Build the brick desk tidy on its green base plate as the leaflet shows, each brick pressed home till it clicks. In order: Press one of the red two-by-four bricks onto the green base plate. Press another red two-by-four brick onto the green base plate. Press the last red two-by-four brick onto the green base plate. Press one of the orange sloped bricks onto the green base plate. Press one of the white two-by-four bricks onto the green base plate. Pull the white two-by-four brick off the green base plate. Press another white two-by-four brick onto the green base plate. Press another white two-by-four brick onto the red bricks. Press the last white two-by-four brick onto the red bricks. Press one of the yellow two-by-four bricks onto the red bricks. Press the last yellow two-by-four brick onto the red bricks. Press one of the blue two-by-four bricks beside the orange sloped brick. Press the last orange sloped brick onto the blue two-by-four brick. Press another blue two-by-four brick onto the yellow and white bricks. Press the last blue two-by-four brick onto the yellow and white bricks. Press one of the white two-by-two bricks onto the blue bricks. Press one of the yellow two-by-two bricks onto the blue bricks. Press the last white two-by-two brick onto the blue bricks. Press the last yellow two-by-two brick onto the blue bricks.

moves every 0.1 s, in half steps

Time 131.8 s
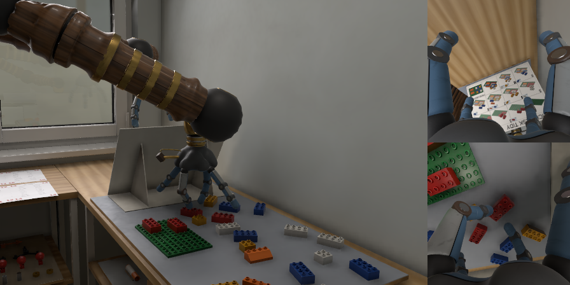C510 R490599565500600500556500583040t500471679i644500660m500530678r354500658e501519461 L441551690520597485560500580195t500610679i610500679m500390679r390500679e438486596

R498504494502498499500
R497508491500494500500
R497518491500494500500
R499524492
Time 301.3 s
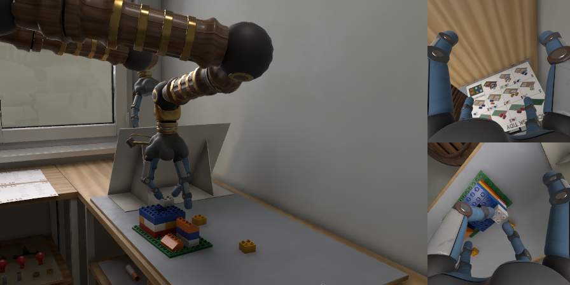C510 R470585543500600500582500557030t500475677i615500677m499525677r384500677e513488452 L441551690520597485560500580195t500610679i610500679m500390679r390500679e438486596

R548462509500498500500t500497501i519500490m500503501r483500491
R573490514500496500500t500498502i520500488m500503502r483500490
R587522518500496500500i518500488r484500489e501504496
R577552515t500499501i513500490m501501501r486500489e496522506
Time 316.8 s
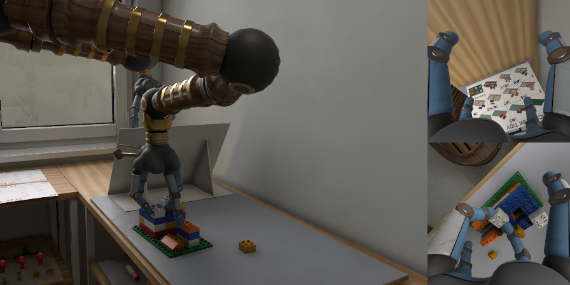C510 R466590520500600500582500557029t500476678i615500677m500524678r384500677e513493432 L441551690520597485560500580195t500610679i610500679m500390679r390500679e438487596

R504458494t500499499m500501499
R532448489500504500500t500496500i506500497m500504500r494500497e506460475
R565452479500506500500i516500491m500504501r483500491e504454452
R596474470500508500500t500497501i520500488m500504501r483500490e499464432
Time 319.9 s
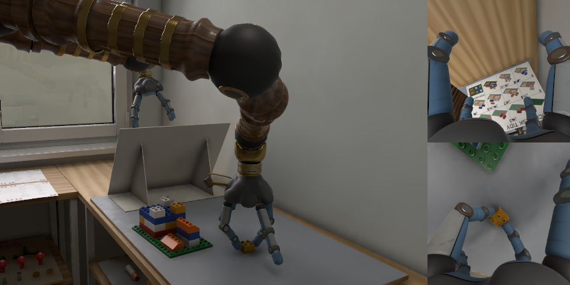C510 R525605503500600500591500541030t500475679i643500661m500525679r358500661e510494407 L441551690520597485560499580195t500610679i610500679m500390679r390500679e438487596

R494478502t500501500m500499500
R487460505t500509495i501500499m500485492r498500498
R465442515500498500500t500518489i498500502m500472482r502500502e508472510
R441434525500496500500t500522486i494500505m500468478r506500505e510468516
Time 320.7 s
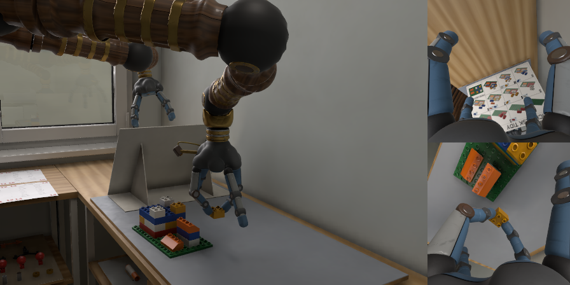C510 R502585513501600500589499546025t500478677i633500669m500522678r368500669e513484413 L441551690520597485560500580195t500610679i610500679m500390679r390500679e438487596

R397476545499492503500i495500503r505500503
R395484546500492500500i495500503r506500503e508512571
R393488546500492500500i494500503r505500503e507510580
R395490546501492502500r505500503e502516584
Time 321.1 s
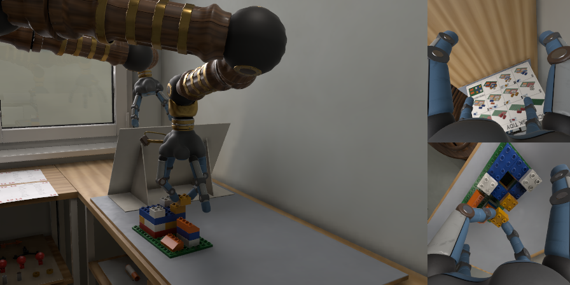C510 R480581523501600500586499551025t500478677i625500673m500522678r375500673e515485429 L441551690520597486560499580195t500610679i610500679m500390679r390500679e438486596

R397494545501494502500i495500502r505500503e498520585
R402500541501494502500i495500502r503500501
R422508532501494502500i495500502
R448514521i495500502r502500500
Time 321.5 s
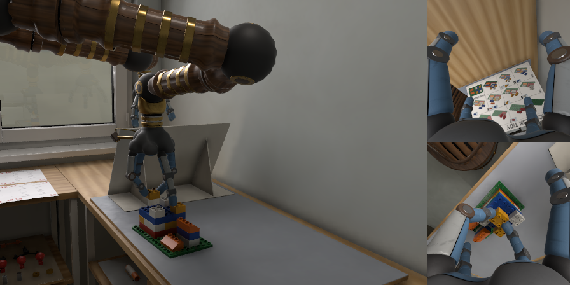C510 R459581533500600500584500555025t500478677i618500676m500522678r379500675e514490446 L441551690520597485560500580195t500610679i610500679m500390679r390500679e438487596

R474510509500498500500r504500502
R492502501
hold
hold
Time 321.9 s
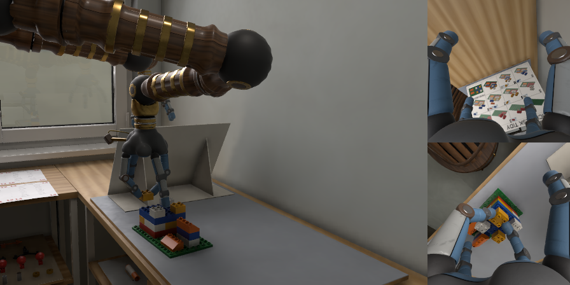C510 R456582534500600500583500556025t500478677i615500677m500522678r383500677e513492450 L441551690520597485560500580195t500610679i610500679m500390679r390500679e438487596

hold
hold
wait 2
R499512492
R500524489500498500500
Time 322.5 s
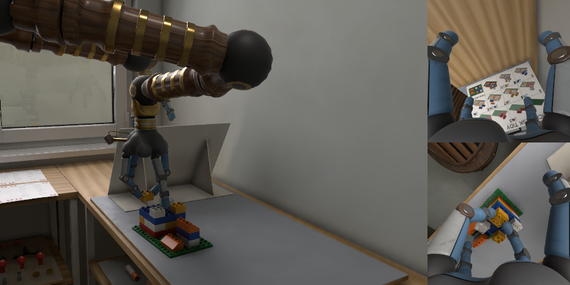C510 R456583534500600500583500556025t500478677i615500677m500522678r383500677e513492449 L441551690520597485560500580195t500610679i610500679m500390679r390500679e438486596

R500526494
R497524499e498510501
R499516503
R499504504
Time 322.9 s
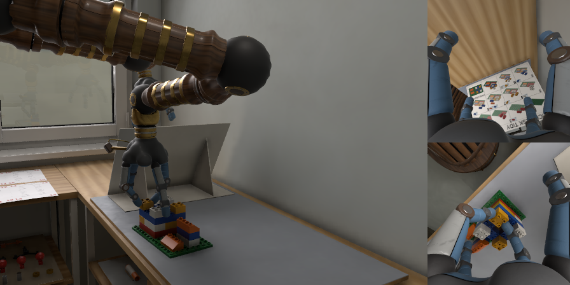C510 R456588533500600500583500556025t500478677i615500677m499522677r383500677e512495450 L441551690520597485560500580195t500610679i610500679m500390679r390500679e438486596

R502500499
hold
R501504496
R497508497
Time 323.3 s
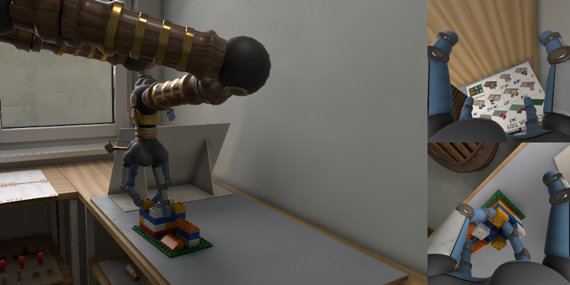C510 R456589534500600500583500556025t500478677i615500677m500522677r383500677e512495449 L441551690520597485560500580195t500610679i610500679m500390679r390500679e438486596

R495516498
R497526499
R499522498
hold
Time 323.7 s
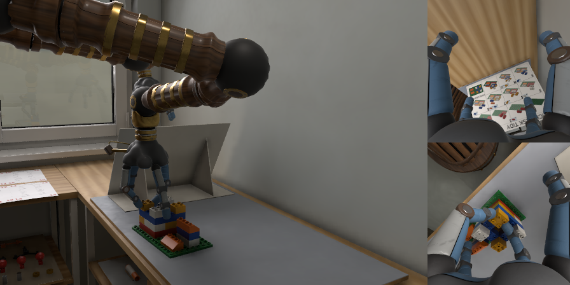C510 R456590534500600500583500557024t500478677i615500677m499522677r383500677e512496449 L441551690520597486560499580195t500610679i610500679m500390679r390500679e438486596

hold
R499512498t500518490m500472484r501500500
R499504496t500506497m500490496
R497502497t500499500m500500501r499500500
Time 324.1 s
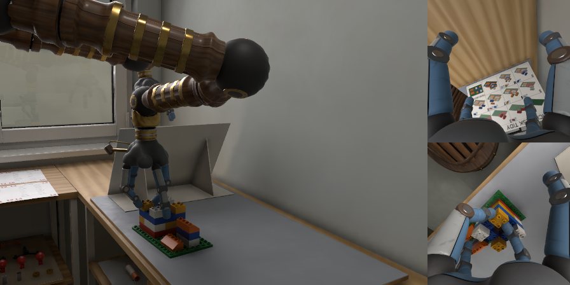C510 R456590534500600500583500557025t500478677i615500677m500523677r384500677e512496449 L441551690520597485560500580195t500610679i610500679m500390679r390500679e438487597

R497496499m500501500r499500500
R497480497t500499499m500501499e504484501
R495458498t500499500m500501499e507472502
R487434498t500496500m500503499e508466504
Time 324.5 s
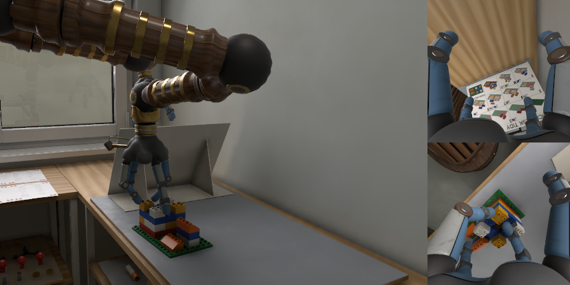C510 R456585534500600500583500556029t500476677i615500677m499524677r383500677e513493450 L441551690520597485560500580195t500610679i610500679m500390679r390500679e438486596

R472420499t500496501i514500493m500504501r486500492e507464513
R449416501t500490501i517500491m500510501r479500487e502466531
R428418500500500500500t500486501i517500490m501515501r480500487e498470547
R422420500t500482501i516500489m501518501r485500489e493470558
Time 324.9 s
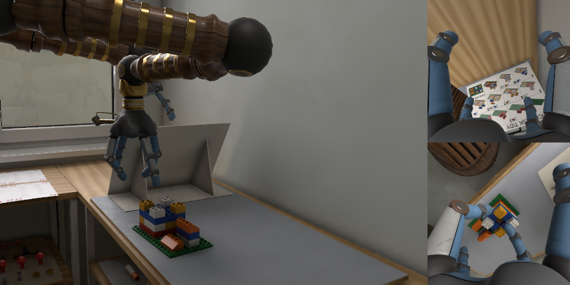C510 R446567534500600500583499556049t500465678i631500669m500534678r365500666e513485456 L441551690520597485560500580195t500610679i610500679m500390679r390500679e438487596

R428424500t500485501i513500490m500516501r490500492e492468556
R445436500i510500492
R461454499i506500495m500505500r496500497
R480476497
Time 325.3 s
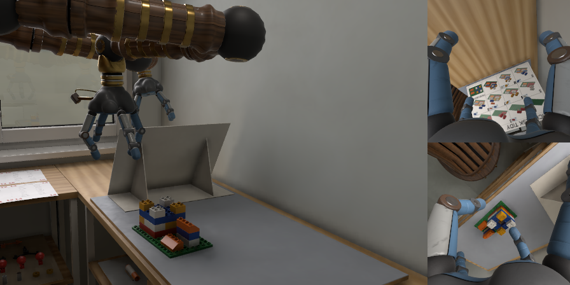C510 R433553534501600500583499556079t500450679i644500659m500549679r355500658e512479467 L441551690520597485560500580195t500610679i610500679m500390679r390500679e438486596

R492492496
hold
hold
hold
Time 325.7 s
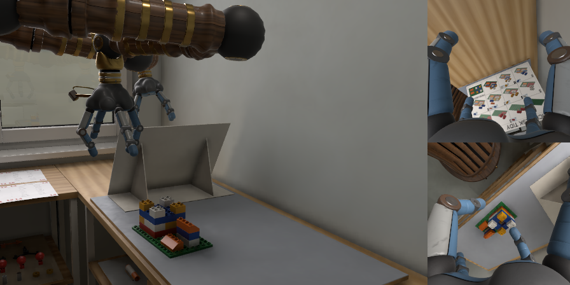C510 R433552534500600500583500556080t500450679i646500658m500550679r354500658e511479467 L441551690520597485560500580195t500610679i610500679m500390679r390500679e438486596

hold
hold
hold
hold
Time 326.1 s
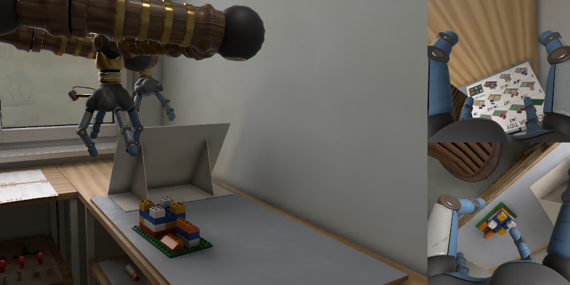C510 R432552534500600500583500556080t500450679i646500658m500550679r354500658e511479467 L441551690520597485560500580195t500610679i610500679m500390679r390500679e438486596

hold
hold
hold
hold
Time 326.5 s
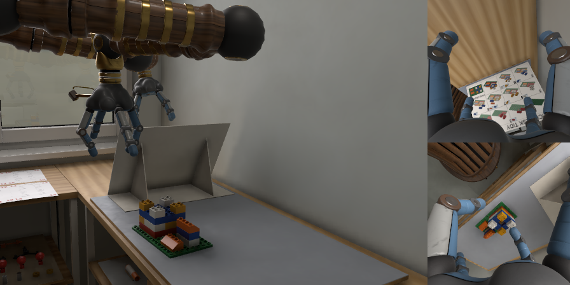C510 R433552534500600500583500556080t500450679i646500658m500550679r354500658e511479467 L441551690520597485560500580195t500610679i610500679m500390679r390500679e438486596

done
